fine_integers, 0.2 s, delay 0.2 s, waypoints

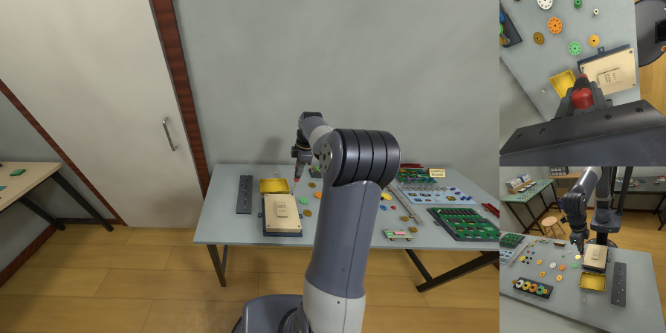R 579 -51 1026, 1 -1 -100, -100 4 -1, 31. Base. Camera 26 155 1505, 77 1 -64, 2 -100 0
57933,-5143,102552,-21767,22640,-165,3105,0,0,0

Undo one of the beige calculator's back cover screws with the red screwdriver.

57975,-5152,102352,-29651,10391,-205,2180,11,14,8
